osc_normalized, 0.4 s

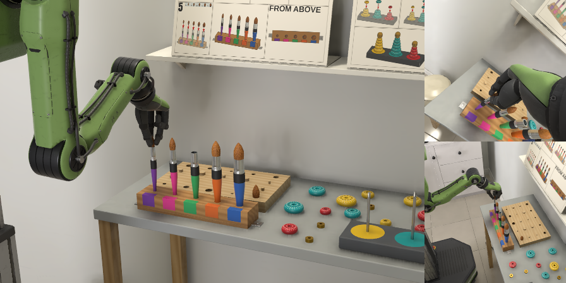R 435 -136 174, 2 0 -100, 100 6 2, 0, tips 15 40 123, 24 54 126, 5 55 124, -10 43 56. Base. Camera -969 -985 707, 85 42 -31, 43 -90 -3

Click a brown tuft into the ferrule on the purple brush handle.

[-0.001, -0.003, 0.020, 0.000, 0.000, 0.000, 1.00, 0.000, 0.000, 0.000, 0.000, 0.000, 0.000, 0.000, 0.000, 0.000, 0.000, 0.000, 0.000, 0.000, 0.000, 0.000]
